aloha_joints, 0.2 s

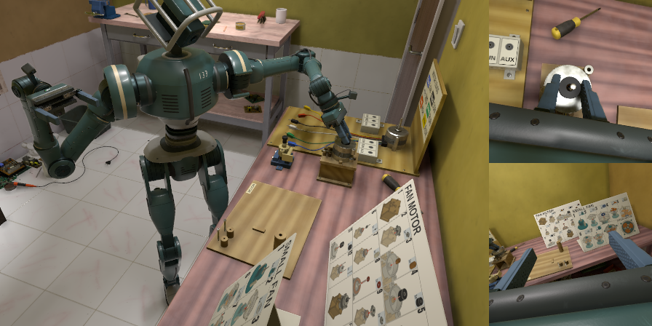R joints 1 42 76 139 -69 86 -2, 279 -354 380, 85 53 -7, 53 -85 -2, 110. L joints 80 96 -77 124 -121 76 68, 410 487 168, 49 35 -80, 59 -81 2, 31. Torso joints 475. Base. Camera 1212 -329 804, -73 37 -57, 44 90 3
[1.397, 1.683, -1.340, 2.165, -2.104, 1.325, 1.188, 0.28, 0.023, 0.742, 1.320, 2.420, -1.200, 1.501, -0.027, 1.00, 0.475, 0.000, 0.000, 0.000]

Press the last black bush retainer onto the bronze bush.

[1.379, 1.679, -1.365, 2.144, -2.095, 1.297, 1.184, 0.20, 0.023, 0.755, 1.308, 2.424, -1.207, 1.489, -0.016, 1.00, 0.473, 0.000, 0.000, 0.000]
